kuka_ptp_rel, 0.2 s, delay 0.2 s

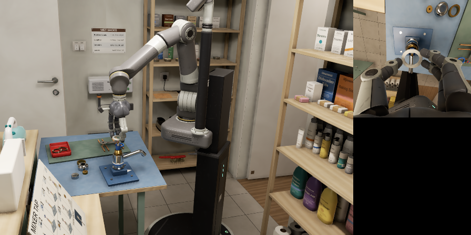R joints -95 11 -35 117 -9 63 80, 259 392 214, 0 0 -100, 75 -66 0, 48, tips 0 -37 176, 30 28 178, 0 34 178, -30 104 172. Torso joints 773. Base. Camera -563 1661 834, 37 -87 -33, -91 -40 5

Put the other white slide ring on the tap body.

PTP_REL {A1 1.44, A2 3.11, A3 1.31, A4 1.49, A5 4.03, A6 -4.86, A7 -0.66}
GRIP(32.6)
